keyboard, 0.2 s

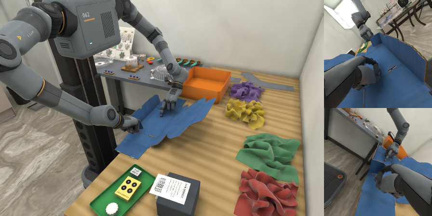R -173 604 691, 3 100 4, 62 -5 78, 0, tips 35 77 94, 29 109 121, 6 41 65, -13 38 59. L 10 639 920, -8 99 -14, 44 16 88, 0, tips 35 -77 95, 30 -112 120, 6 -40 65, -13 -38 59. Base. Camera 639, -2 55 83, 100 4 0

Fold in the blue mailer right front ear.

R> d7 f4 w19
